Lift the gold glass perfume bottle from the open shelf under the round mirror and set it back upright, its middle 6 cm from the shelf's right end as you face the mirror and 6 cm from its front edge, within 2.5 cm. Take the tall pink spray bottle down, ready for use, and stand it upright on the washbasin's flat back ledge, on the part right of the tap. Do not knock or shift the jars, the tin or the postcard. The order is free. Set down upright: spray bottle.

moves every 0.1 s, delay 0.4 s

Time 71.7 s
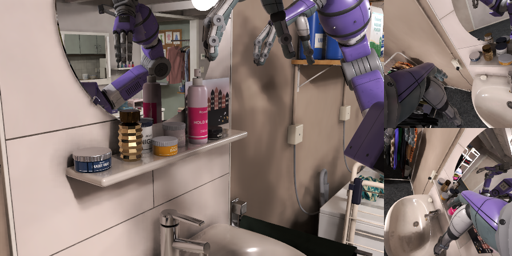C511 R552504467500600500401500488096t515488623i521606624m504606625r487607622e612511504 L520499389500600500599500512096t515512623i521394624m504394625r487393622e568492333

hold
R495502498502499501500t500506501i500494501m500494500r500494500
R487506495506498503500t500511501i500489501m500488500r500488500
R475512490512497505500t500511501i500488501m500488500r500488500
R464518484518494508500t500506500i500495500m500495500r500495500
R455523478523491510500r500496500
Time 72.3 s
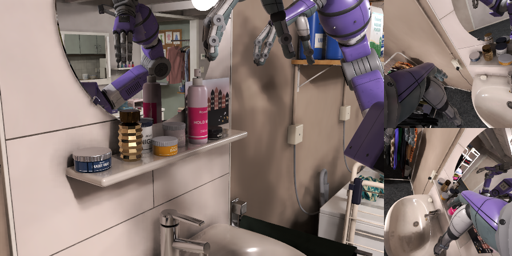C511 R552504467499600501401499487096t515489623i521604625m504605625r487605622e612511504 L520499389500600500599500512096t515512623i521394624m504394625r487393622e568492333

R450526475526488510500t500510501i500495500m500497500
R448527472527486511500t500502500i500498500m500497500r500498500
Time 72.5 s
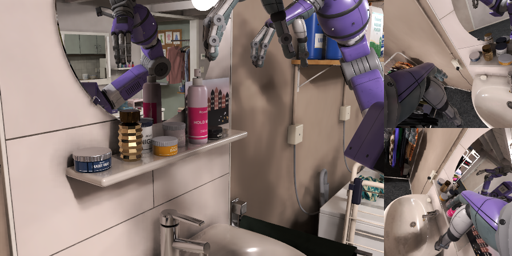C511 R548505466497600506401498486086t515496624i521597626m504598625r488598622e612511503 L520499389500600500599500512096t515512623i521394624m504394625r487393622e568492333

R449527471526484512500t500508500i500497500r500499500
R450527470525483513500t500497500i500501500m500499500
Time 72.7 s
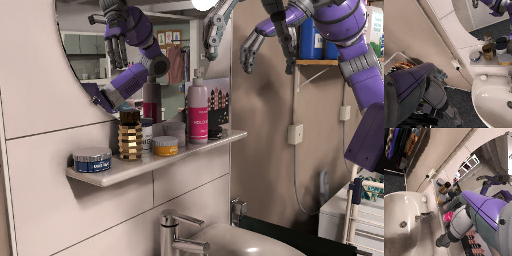C511 R540509463490597520402494480079t515500624i521593626m504595625r488595622e610509502 L520499389500600500599500513096t515512623i521394624m504394625r487393622e568492333

R450527468524482513500
R451525467522483512500t500496500
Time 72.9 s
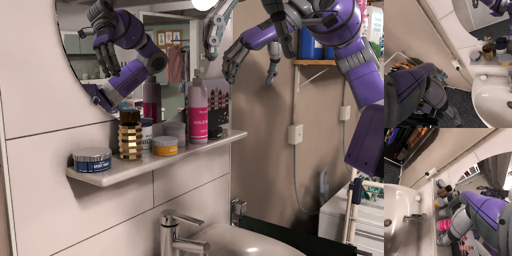C511 R528515458481591538405493470073t515504625i521591626m504593625r488592622e606505499 L520499389500600500599500513096t515512623i521394624m504394625r487393622e568492333

R449524465522484512500e454490475
R451519466520488511500e446500478
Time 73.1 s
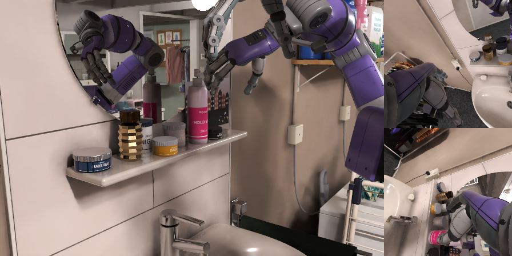C511 R514521451465576554411491455070t515506625i521590626m504592625r488592622e599498493 L520499389500600500599500513096t515512623i521394624m504394625r487393622e568492333

R453516468517490510500e443508479
R461511473513493508500e452512483
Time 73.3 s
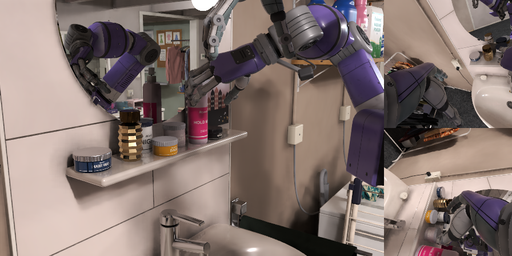C511 R503526444452563561418493443074t515503625i521591626m504592625r488592622e592494488 L520499389500600500599500513096t515512623i521394624m504394625r487393622e568492333

R473506482508496506500e466512489
R485503489505497503500e480510494
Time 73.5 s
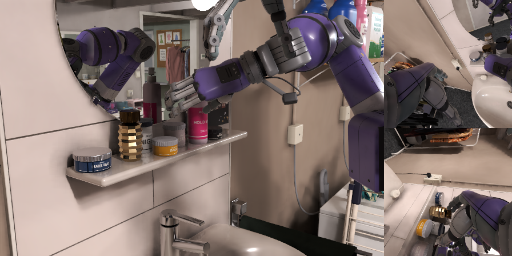C511 R493530437442550565424496435074t515502625i521591626m504592625r488592622e581493482 L520499389500600500599500513096t515512623i521394624m504394625r487393622e568492333

hold
R499500500
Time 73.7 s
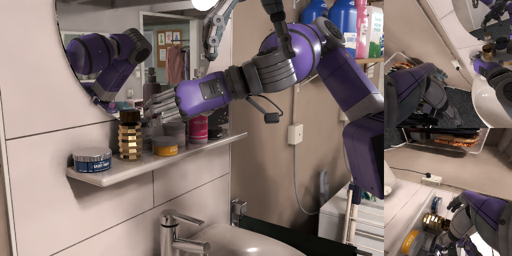C511 R484532431437540566427499431074t515502625i521591626m504592625r488592622e570495478 L520499389500600500599500512096t515512623i521394624m504394625r487393622e568492333

hold
hold
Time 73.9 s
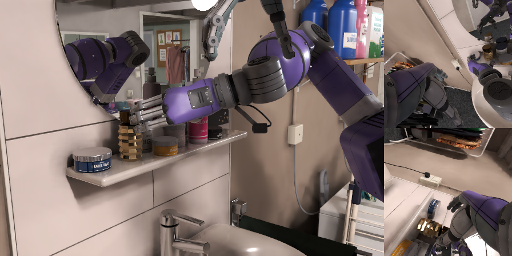C511 R481532429435536567428500430074t515502625i521591626m504592625r488592622e567497477 L520499389500600500599500512096t515512623i521394624m504394625r487393622e568492333

hold
R495502504500503500500
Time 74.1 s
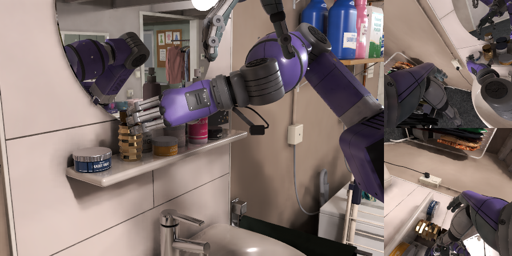C511 R480532428434535566429500429074t515502625i521591626m504592625r488592622e565498476 L520499389500600500599500513096t515512623i521394624m504394625r487393622e568492333

R488504508500506500500
R480508516500508500500
R475511523500507500500
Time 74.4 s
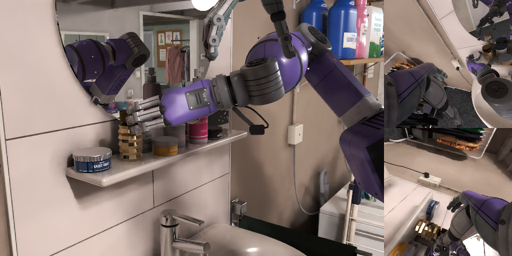C511 R480532428434535566429500429074t515502625i521591626m504592625r488592622e565498477 L520499389500600500599500513096t515512623i521394624m504394625r487393622e568492333

R476511526500505501500
R481510523t500501500i500498500m500497500r500497500e493512510
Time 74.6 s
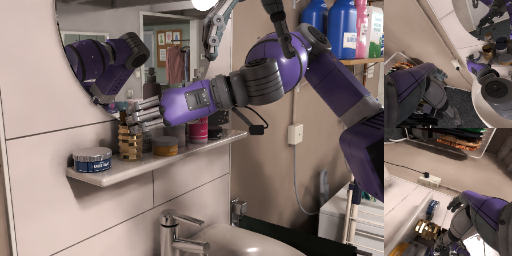C511 R479533430436535568427500431074t515502625i521591626m504592625r488592622e564498475 L520499389500600500599500512096t515512623i521394624m504394625r487393622e568492333

R485509518t500503500i500496500m500496500r500496500
R489507513
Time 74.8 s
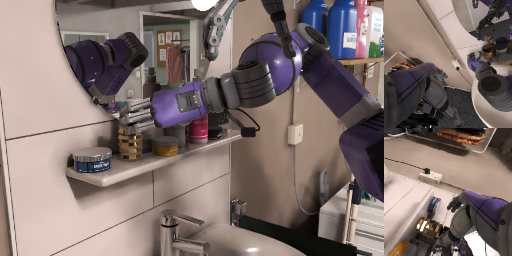C511 R474535433440535572423500436074t515502625i521591626m504592625r488592622e562499475 L520499389500600500599500512096t515512623i521394624m504394625r487393622e568492333

R494504507t500499500i500501500m500499500
Rt500505500i500498500m500498500
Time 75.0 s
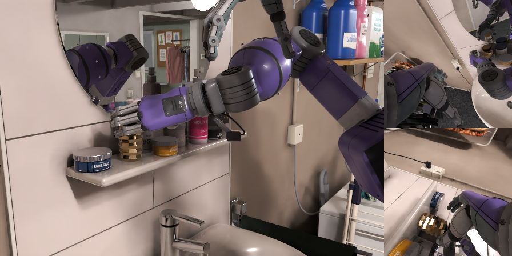C511 R470537438442535573422500438074t515502625i521591626m504592625r488592622e561500475 L520499389500600500599500512096t515512623i521394624m504394625r487393622e568492333

Rt500501500i500499500m500499500
Rt500502500r500496500
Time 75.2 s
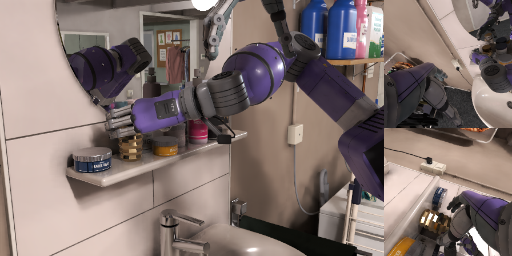C511 R466539442442535574421500438070t515504625i521589626m504589625r488589622e559503478 L520499389500600500599500512096t515512623i521394624m504394625r487393622e568492333

Rt500508500i500495500m500496500r500493500
R500500500t500503500i500496500m500495500r500496500
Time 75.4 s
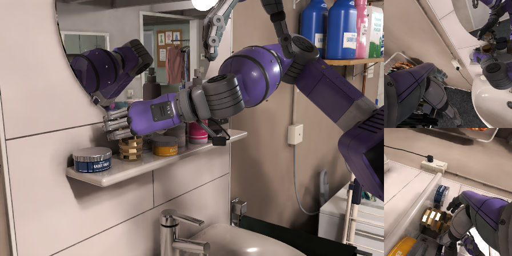C511 R465540444442535573422500438069t515504625i521589626m504588625r488588622e559504478 L520499389500600500599500513096t515512623i521394624m504394625r487393622e568492333

Rt500503500i500496500m500495500r500495500
Rt500503500i500495500m500495500r500495500
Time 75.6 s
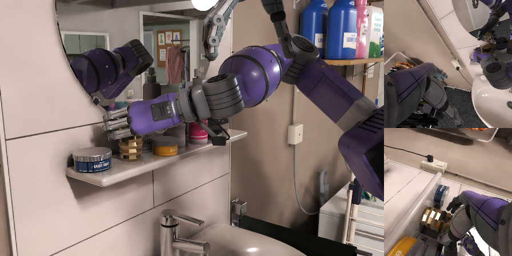C511 R465539444442535573422500438066t515506625i521587626m504587625r488588622e559504478 L520499389500600500599500512096t515512623i521394624m504394625r487393622e568492333

Rm500495500r500495500
Ri500495500m500495500r500495500
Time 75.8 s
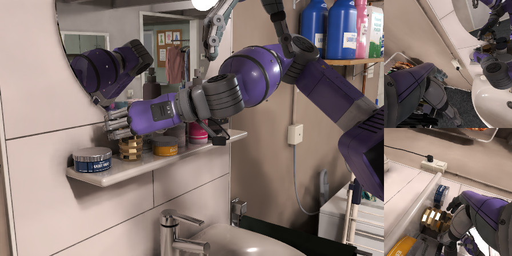C511 R465539444442535573422500438058t515511625i521584626m504584625r488583622e559504479 L520499389500600500599500512096t515512623i521394624m504394625r487393622e568492333

Rt500498500i500495500m500495500r500495500
Ri500495500m500495500r500495500
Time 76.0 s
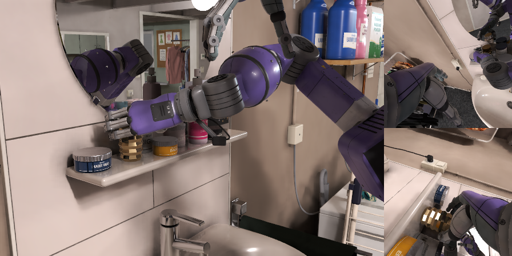C511 R465539444442535573422500438055t515511625i521582626m504581625r488580622e559504479 L520499389500600500599500512096t515512623i521394624m504394625r487393622e568492333

Ri500494500m500495500r500495500
Ri500494500m500495500r500495500
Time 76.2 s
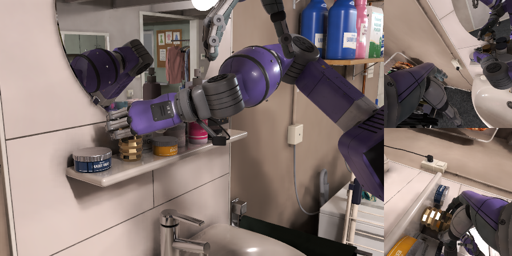C511 R465539444442535573422500438052t515512625i521579626m504579625r488578622e559504479 L520499389500600500599500512096t515512623i521394624m504394625r487393622e568492333

Ri500494500m500495500r500495500
Ri500494500m500495500r500495500
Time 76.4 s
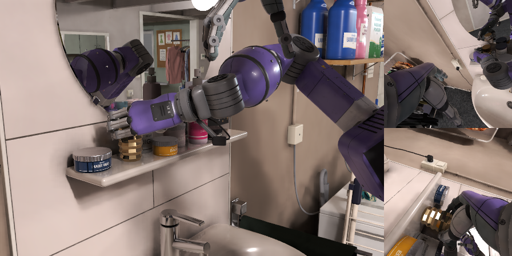C511 R465539444442535573422500438049t515512625i521576626m504576625r488575622e559504479 L520499389500600500599500512096t515512623i521394624m504394625r487393622e568492333

Ri500499500m500495500r500495500
Rm500495500r500495500
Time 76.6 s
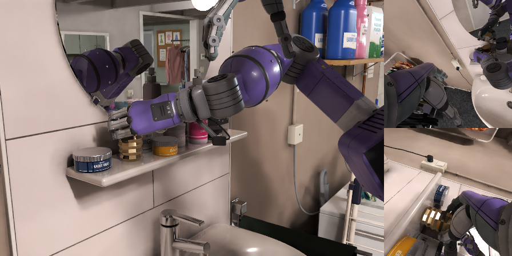C511 R465539444442535573422500438047t515510625i521573626m504573625r488572622e559504479 L520499389500600500599500512096t515512623i521394624m504394625r487393622e568492333

Rm500497500r500495500
Rt500509499i500493499m500498499
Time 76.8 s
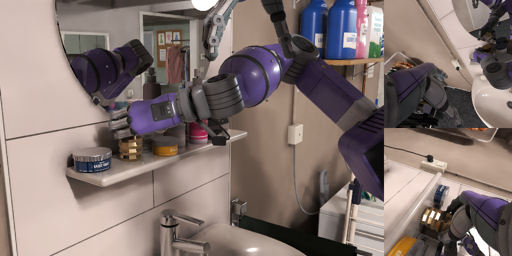C511 R465539444442535573422500438044t515510625i521570626m504570625r488568622e559504479 L520499389500600500599500512096t515512623i521394624m504394625r487393622e568492333

Rt501517498i500489497m500497498r500498499
R500499500t501523497i500487497m500496498r500497499
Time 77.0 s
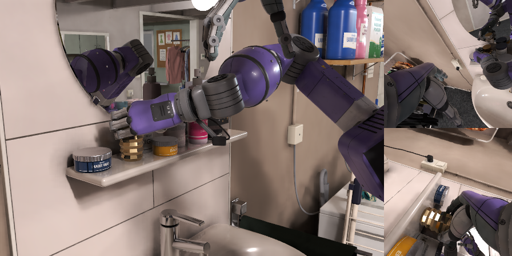C511 R465539444442535573422500438043t515509625i521569626m504567626r488565622e559504479 L520499389500600500599500512096t515512623i521394624m504394625r487393622e568492333

R500493500t501521497i500490497m500495498r500496499
R500487500t501523497i499488497m500493498r500497499
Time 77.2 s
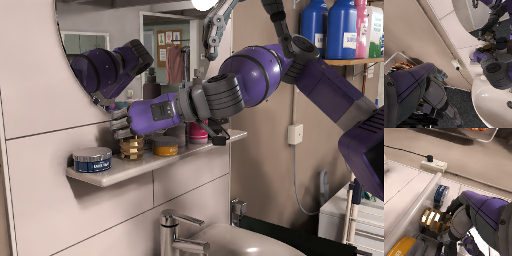C511 R465539444442535573422500438042t515509625i521568626m504566626r488563622e559504478 L520499389500600500599500512096t515512623i521394624m504394625r487393622e568492333

R500483500t500522497i499487497
R501484500t499516498i499490498m500495499
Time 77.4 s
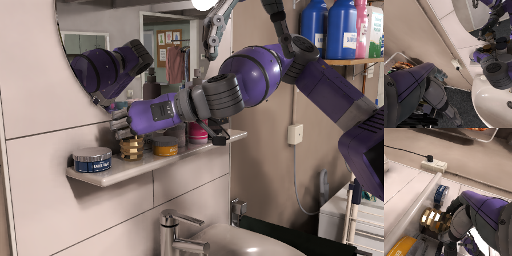C511 R465539444442535573422500438040t515511624i521566625m504566625r487564622e559504478 L520499389500600500599500512096t515512623i521394624m504394625r487393622e568492333

R501489500t499518498
R500496500t499521497i500488497m500495498
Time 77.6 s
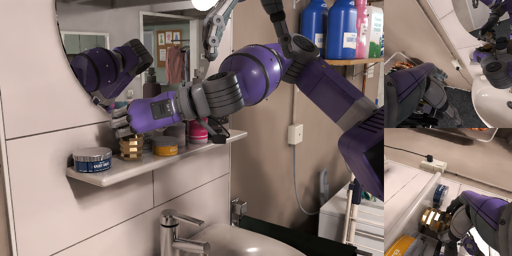C511 R465537444442535573422500438039t516511624i521566625m504566625r487563622e560503478 L520499389500600500599500512096t515512623i521394624m504394625r487393622e568492333

Rt499523497m500494498
Ri500487496
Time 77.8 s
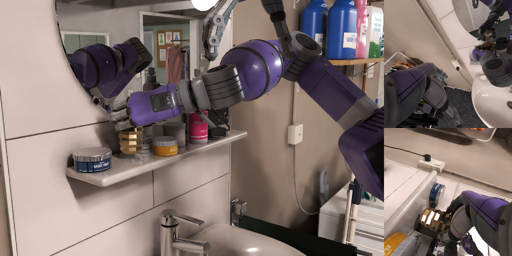C511 R465533444442535573422500438039t516511625i521566626m504565625r487563622e561501478 L520499389500600500599500512096t515512623i521394624m504394625r487393622e568492333

R501499499t499522497
R507494497
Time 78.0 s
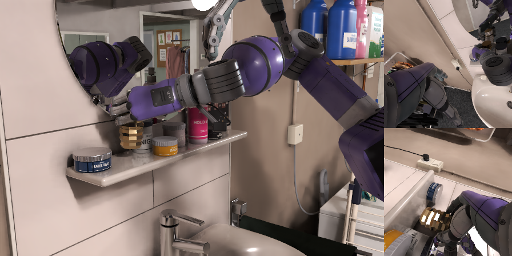C511 R465532444442535573422499438040t516511625i521566626m504565626r487563622e562501478 L520499389500600500599500512096t515512623i521394624m504394625r487393622e568492333

R516488495500501500500
R528481495500503500500e514491501
